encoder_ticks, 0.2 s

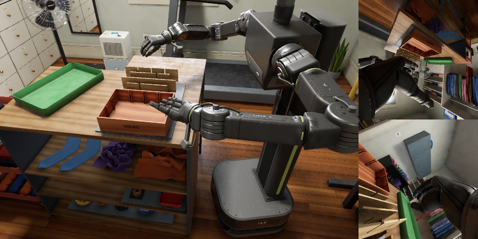R joints 23 61 -21 120 40 -31 7, 573 -248 776, 70 7 -71, 57 54 62, 13, tips 13 26 105, 20 53 106, 5 52 105, -9 34 56, -18 32 50. L joints -25 94 24 107 -19 39 -27, 531 311 874, 86 -47 19, 23 70 68, 81, tips 13 10 103, 18 -89 104, 3 -90 105, -11 -90 102, -24 -88 86. Torso joints 729. Base. Camera 523 908 1320, -7 -76 -64, -99 11 -2
2305,2737,1813,3409,2500,1690,2131,13,13,26,105,20,53,106,5,52,105,-9,34,56,-18,32,50,1764,3115,2322,3261,1833,2488,1743,81,13,10,103,18,-89,104,3,-90,105,-11,-90,102,-24,-88,86,729,0,0,2048

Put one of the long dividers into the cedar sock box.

2429,2811,1672,3362,2690,1732,1931,13,13,26,105,20,52,105,5,52,106,-9,34,56,-18,32,51,1796,3054,2326,3374,1792,2384,1899,81,13,10,103,18,-89,104,3,-89,105,-11,-90,102,-24,-88,86,729,0,0,2048
